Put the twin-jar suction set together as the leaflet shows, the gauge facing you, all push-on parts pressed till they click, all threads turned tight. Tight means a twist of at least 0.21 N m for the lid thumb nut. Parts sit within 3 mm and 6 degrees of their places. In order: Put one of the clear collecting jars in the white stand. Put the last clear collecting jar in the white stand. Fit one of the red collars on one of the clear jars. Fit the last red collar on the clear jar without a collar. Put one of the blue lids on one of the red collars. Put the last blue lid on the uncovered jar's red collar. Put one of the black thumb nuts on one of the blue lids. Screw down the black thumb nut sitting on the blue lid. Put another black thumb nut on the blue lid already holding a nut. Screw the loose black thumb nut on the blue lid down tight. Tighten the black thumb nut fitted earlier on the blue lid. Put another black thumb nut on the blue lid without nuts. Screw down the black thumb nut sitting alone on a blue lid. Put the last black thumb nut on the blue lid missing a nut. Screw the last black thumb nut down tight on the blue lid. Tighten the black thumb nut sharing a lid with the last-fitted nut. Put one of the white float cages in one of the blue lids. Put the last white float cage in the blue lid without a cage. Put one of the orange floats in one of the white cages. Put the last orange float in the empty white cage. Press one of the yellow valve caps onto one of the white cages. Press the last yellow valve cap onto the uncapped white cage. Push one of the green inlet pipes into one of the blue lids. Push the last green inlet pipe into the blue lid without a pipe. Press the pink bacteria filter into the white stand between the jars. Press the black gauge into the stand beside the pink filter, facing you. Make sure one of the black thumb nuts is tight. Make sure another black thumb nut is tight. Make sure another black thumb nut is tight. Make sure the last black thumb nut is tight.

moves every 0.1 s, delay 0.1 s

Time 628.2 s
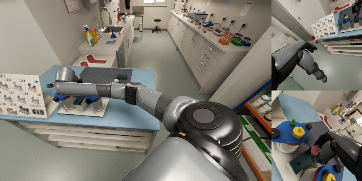C546 R402621369501600500464501593034t517521623i526571624m506572624r486542556e499582326 L355559218501600499562499421096t517513622i529394623m506393625r482393621e407570145 E462545

hold
hold
hold
hold
R500495500
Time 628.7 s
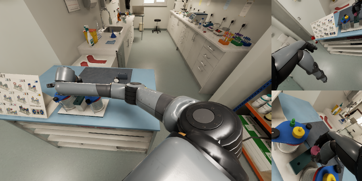C546 R402621369501600500464501593034t517521623i526571624m506572624r486542556e499582325 L355559218501600499562499421096t517513622i529394623m506393625r482393621e407570144 E462545

R501491500
R501493500
R500498500500500499500
R500500500
hold
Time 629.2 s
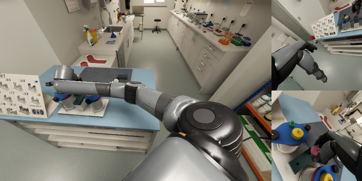C546 R402619369502600500464501593034t517521623i526571624m506572624r486542556e499581326 L355559218501600499562499421096t517513622i529394623m506393625r482393621e407570144 E462545

hold
R500501500
R500504500501500499500
R499505500
R499505500500500499500
R500505500
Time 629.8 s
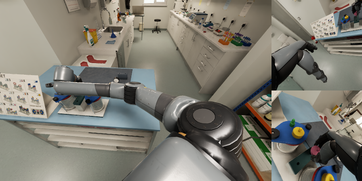C546 R402620369503600500464501593034t517521623i526571624m506572624r486542556e498581325 L355559218501600499562499421096t517513622i529394623m506393625r482393621e407570144 E462545

R501505500
R501506500
R500500500
hold
R500500501
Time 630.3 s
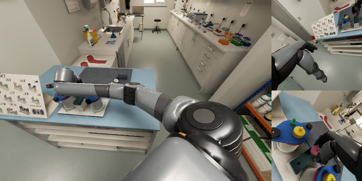C546 R401621369504600500464501593034t517521623i526571624m506572624r486542556e497581325 L355559218500600499562499421096t517513622i529394623m506393625r482393621e407570145 E462545

hold
hold
hold
hold
hold
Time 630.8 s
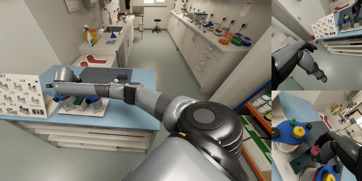C546 R402621369504600500464501593034t517521623i526571624m506572624r486542556e498581325 L355559218501600499562499421096t517513622i529394623m506393625r482393621e407570145 E462545

R500496500
R501492500
R501493500
R500497500
hold
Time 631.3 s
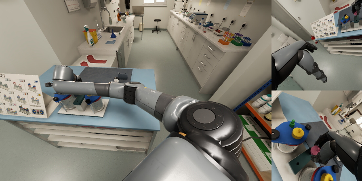C546 R402619369504600500464501593034t517521623i526571624m506572624r486542556e498580325 L355559218501600499562499421096t517513622i529394623m506393625r482393621e407570144 E462545

hold
hold
R500502499
R500503498
R500505498
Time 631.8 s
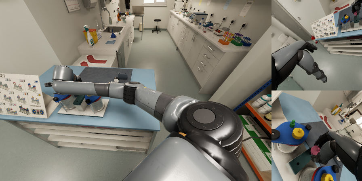C546 R402619368504600500464501593034t517521623i526571624m506572624r486542556e498580325 L355559218501600499562499421096t517513622i529394623m506393625r482393621e407570144 E462545

R500505499500500499500
R500505499
R500505499
R500505500
R501506500t503521495i499490498
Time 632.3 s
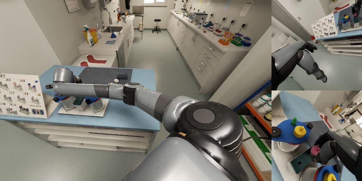C546 R402622368504600500464501593034t517521623i526571624m506572624r486542556e497581324 L355559218501600499562499421096t517513622i529394623m506393625r482393621e407570144 E462545

R501506500
R500505500
R500505499
R500504499
R500503499
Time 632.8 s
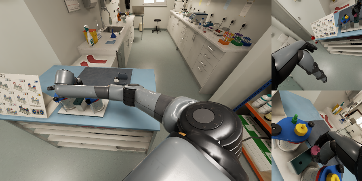C546 R402624368505600500464501593034t517521623i526571624m506572624r486542556e497582324 L355559218501600499562499421096t517513622i529394623m506393625r482393621e407570144 E462545

R500500500
hold
hold
hold
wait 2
R500504499t502524493i499488497m500488496
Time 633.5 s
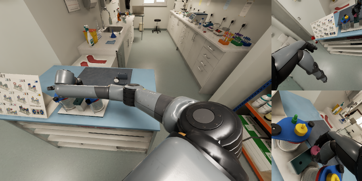C546 R402624368504600500464501593034t517521623i526572624m506572624r486542556e497582324 L355559218501600499562499421096t517513622i529394623m506393625r482393621e407570144 E462545

R500508499t503527492i499487497m500487496
R500511499t503528492i499486497m500486496
R500514500
R500518500
R501520500
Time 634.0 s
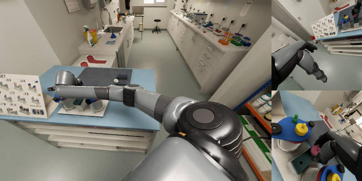C546 R401625369504600501464500593033t517522623i526572624m506572624r486542556e496583324 L355559218500600500562499421096t517513622i529394623m506393625r482393621e406570145 E462545

R501520500
hold
hold
R500513500
R500506500
R500501500
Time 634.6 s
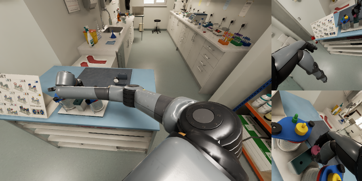C545 R401625369504600502464500593033t517522623i526572624m506572625r486542556e496583324 L355559218500600500562499421096t517513622i529394623m506393625r482393621e406570145 E462545

R500497499
R500496499
hold
hold
R500497499t501514497i499493499m500492498
R500498499t499500500i500499500m500499500
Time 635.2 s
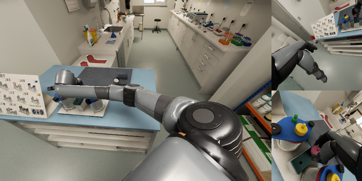C546 R402624368504600500464501593035t517521624i526572625m506573625r486542556e497583323 L355559218501600499562499421096t517513622i529394623m506393625r482393621e407570144 E462545

R500499499t500499500i500501500m500501500
R500500499t500499500i500502500m500502500
Rt500499500i500502500m500502500
R500497500t500498500i500502500m500502500
R500486500t500492500i501508500m500508499r500499504
R502474501i501507500m500508499r500498506
R509467507500502500500m500505499r500497507
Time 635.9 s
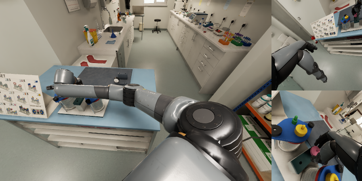C546 R401622368504600500464501593043t516517624i526577625m506577625r487542557e497582324 L355559218501600499562499421096t517513622i529394623m506393625r482393621e407570144 E462545

R517466513500504501500i500501500m500501500r500499506
R528476524500506501500m500499500r500500504e519494515
R538489532500507500500r500501503e526498516
R542498536500508500500e529503514
R543503536500508501500r500500501e529505512
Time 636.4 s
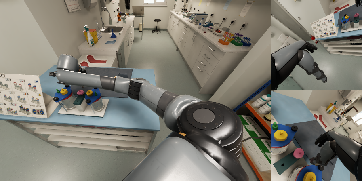C546 R413608378503600500471500596054t516512624i527582625m506582625r487540566e505579331 L355559218501600499562499421096t517513622i529394623m506393625r482393621e407570145 E462545

R542507535500507501500
R541511535500507501500
R540515535500508501500
R539518534500508501500
R538523531500507501500
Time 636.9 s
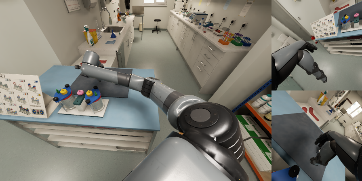C546 R435613397501600500486500599054t516512624i527581625m506582625r487540567e520582335 L355559218501600499562499421096t517513622i529394623m506393625r482393621e407570145 E462545

R533526528500507501500
R523526519500506500500
R513522511501504500500e506504499
R505513504
hold
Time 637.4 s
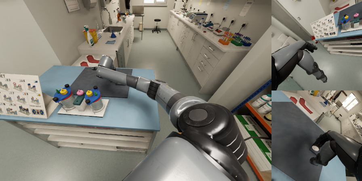C546 R450626409500600500497500600054t516512624i527581625m506582625r487540567e527586335 L355559218501600499562499421096t517513622i529394623m506393625r482393621e407570144 E462545

hold
R500500500
B501500499
B510500493
B524500483
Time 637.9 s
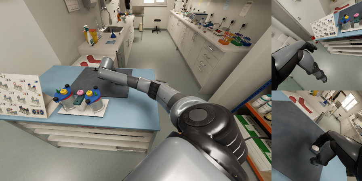C546 R451627410500600500497500600054t516512624i527581625m506582625r487540567e527586335 L355559218500600499562499421096t517513622i529394623m506393625r482393621e407570144 E462545

B535499475
R498506506 B535499474
B525499482
R501498498
hold
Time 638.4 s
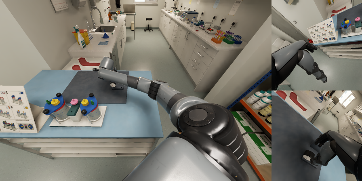C546 R452629408501600499497501600054t516512624i527581625m506582625r487540567e530586331 L356559218501600498562498421096t517513622i529394623m506393625r482393621e410570140 E462545

hold
hold
hold
hold
hold
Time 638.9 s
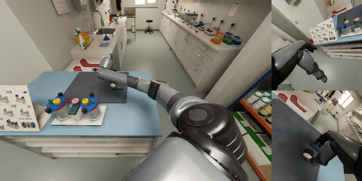C545 R450626410500600501497499600054t516512624i527581625m506582625r487540567e527586336 L355559218500600500562500422096t517513622i529394623m506393625r482393621e406570146 E462545

hold
hold
hold
R501505498500503500500t500505500i500496500m500496500
R501513499500505500500i500495500m500495500
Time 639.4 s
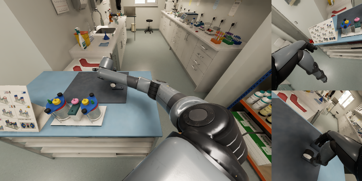C545 R450626410500600501498499600053t516512624i527581625m506582625r487540567e527586336 L355559218500600500562499422096t517513622i529394623m506393625r482393621e406570145 E462545

R501516499500505500500i500495500m500495500
R502514498500505500500t500504500i500496500m500496500
R501514498t501506499i500497499m500497499r500500499
R500515498500501500500t500501500i500498500m500498500r500499500
R500515500t500503500i500497500m500498500r500500499
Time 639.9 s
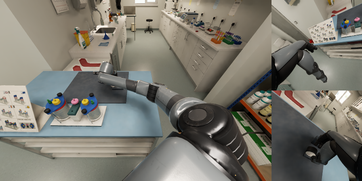C546 R451634409500600500506500600039t517520623i526574624m506575624r487540566e526589333 L355559218501600499562499421096t517513622i529394623m506393625r482393621e407570145 E462545

R500512501t501510499i500494499m500494499r500500498
R500507501t500499500i500501500m500500501r500500501
Rt500497500m500502500r500500501
hold
Ri500501500
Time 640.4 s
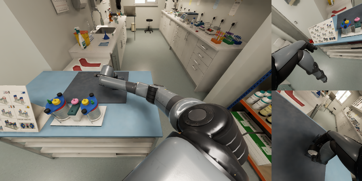C546 R451639409500600500506500600037t517520623i526574625m506574625r487540567e525590332 L355559218501600499562499421096t517513622i529394623m506393625r482393621e407570144 E462545

hold
hold
R500501501
R499502502
hold
hold
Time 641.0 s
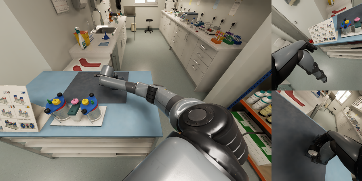C546 R451639409500600500506500600039t517519623i526574625m506575624r487540567e525590332 L355559218501600499562499421096t517513622i529394623m506393625r482393621e407570144 E462545

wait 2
Rt500502500i500498500m500498500
Rt500505500i500495500m500496500
Rm500496500
Rt500504500i500495500m500496500
Rt500503500i500495500m500496500
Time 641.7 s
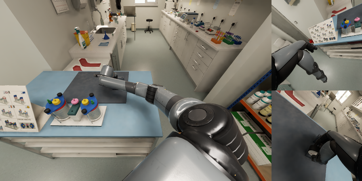C546 R451639409500600500506500600032t517523623i526570625m506572624r487540567e525590332 L355559218501600499562499421096t517513622i529394623m506393625r482393621e407570144 E462545

Rt500503500i500495500m500496500
Rt500503500i500495500m500496500
Rt500503500i500495500m500496500
Rt500503500i500495500m500496500
Rt500504500i500497500m500496500
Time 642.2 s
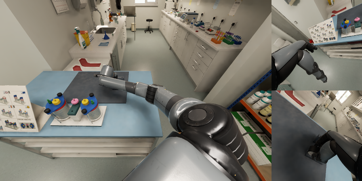C546 R451639409500600500506500600021t517527623i525564625m506566624r487540567e525590332 L355559218501600499562499421096t517513622i529394623m506393625r482393621e407570144 E462545

Rt500501500i500499500m500501500
Rt501510497i500495498m500497498r500500499
Rt502519494i499490496m500492496r500500497
Rt503525491i499486495m500488495
Rr500500497
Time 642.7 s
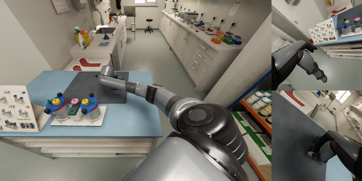C546 R451639409500600500506500600018t517529623i525562625m506564624r487540565e525590332 L355559218501600499562499421096t517513622i529394623m506393625r482393621e407570144 E462545

R500499500r500500497
R500496500i499486495r500500497
R500485500t502523492r500500497
R500472499
R498461497r500501497
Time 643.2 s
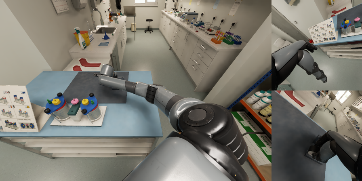C546 R451637409500600500506500600017t517530623i525562625m506563624r487540561e525589332 L355559218501600499562499421096t517513622i529394623m506393625r482393621e407570144 E462545

R495454492e502486508
R490453485499499500500e499485507
R485456476t503523492r500501498e494489504
R479462469e489492501
R475469464e485494499
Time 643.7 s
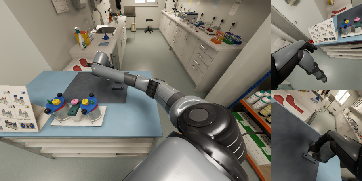C546 R447614403499600500505500600017t517530623i525562625m506564624r487541558e525583335 L355559218501600499562499421096t517513622i529394623m506393625r482393621e407570144 E462545

R473476460
R472482457500499499500
R470486456
R470490456499499500500
R470494455
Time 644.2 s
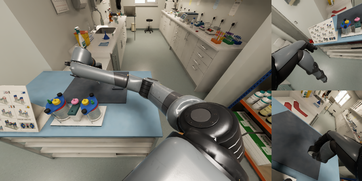C546 R432601381500600500504500600016t517530623i525562625m506564624r487542556e515582333 L355559218501600499562499421096t517513622i529394623m506393625r482393621e407570144 E462545

R470498455e476499489
R470500455500499500500e475498488
R471502455e474500485
R471504456e474501483
R471507456500499500500e474499482
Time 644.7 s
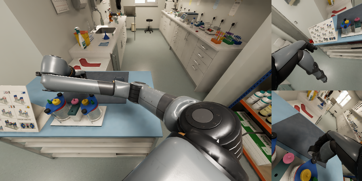C546 R416600357500600500503500600016t517530623i525562625m506564624r487542556e501582327 L355559218501600499562499421096t517513622i529394623m506393625r482393621e407570144 E462545

R472511457e478492487
R474513461e482484493
R482515472e488487496
R490516484499499500500e494493498
R496511493e498497500
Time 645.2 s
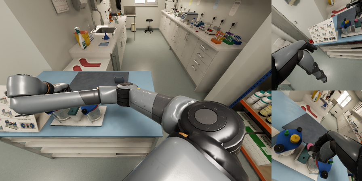C546 R402607336500600500502500600016t517530623i525562625m506564624r487542556e490578321 L355559218501600499562499421096t517513622i529394623m506393625r482393621e407570145 E462545

hold
hold
hold
R500500500
R500502501
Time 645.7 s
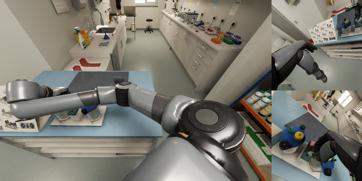C546 R401609333500600499501501600016t517530623i525562625m506564624r487542556e490577320 L355559218501600499562499421096t517513622i529394623m506393625r482393621e407570144 E462545

R501504502500501501500e503497504
R501505501e502495505
R501505501e503496504
R501505500499500500500
R500505500
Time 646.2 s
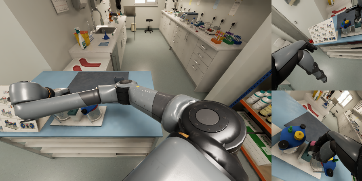C546 R401612334499600499502501600016t517530623i525562625m506564624r487542556e491575322 L355559218501600499562499421096t517513622i529394623m506393625r482393621e407570144 E462545

R500505500
R500505500
R500505500
R501505500
R501505500
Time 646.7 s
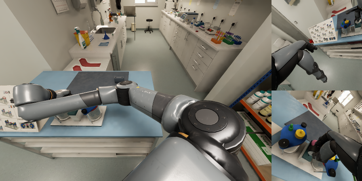C546 R401615334499600499502501600016t517530623i525562625m506564624r487542556e491577321 L355559218501600499562499421096t517513622i529394623m506393625r482393621e407570144 E462545

R500505500
R500506500
R500506500
R500506500
R500505500
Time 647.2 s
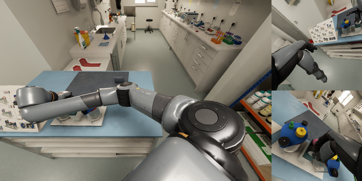C546 R401618334500600499502501600016t517530623i525562625m506564624r487542556e491578321 L355559218501600499562499421096t517513622i529394623m506393625r482393621e407570144 E462545

hold
R500500500
hold
hold
hold
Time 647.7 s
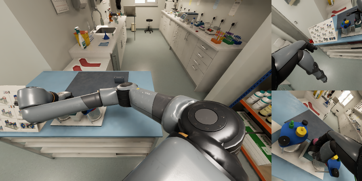C546 R401619334499600499502501600016t517530623i525562625m506564624r487542556e491578321 L355559218501600499562499421096t517513622i529394623m506393625r482393621e407570144 E462545

hold
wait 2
R499503501t504524491i499485494m500489496r500501500
R499507501
R500510500t504525491i499484494m500488496
R500514500e500500501
